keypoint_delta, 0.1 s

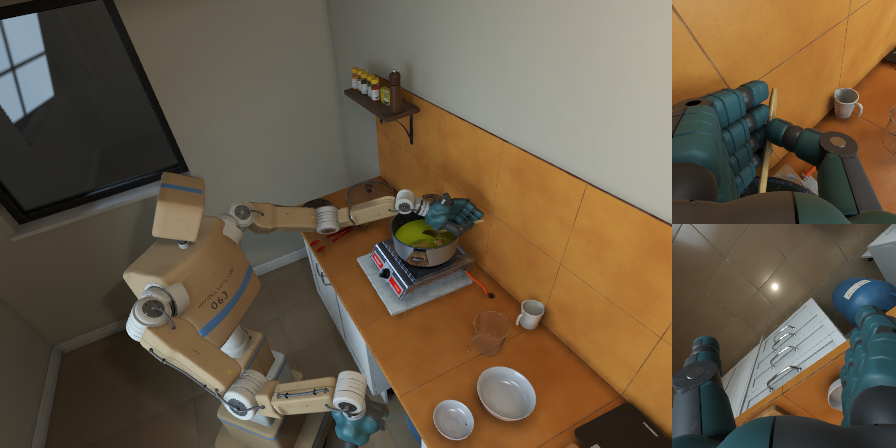R -88 1128 440, 0 100 0, 37 0 93, 156, tips 0 -96 181, 43 93 184, 14 93 184, -14 93 184, -43 93 184. L 381 972 1110, 90 39 -21, -31 20 -93, 0, tips 0 -8 166, 43 -28 184, 14 -28 184, -14 -28 184, -43 -28 184. Camera 1289, -9 62 78, 99 14 0

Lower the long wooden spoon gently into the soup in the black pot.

R500500500500500500500500500 L500505500500499499500499499t500488492i500514495m500514495r500514495l500514495
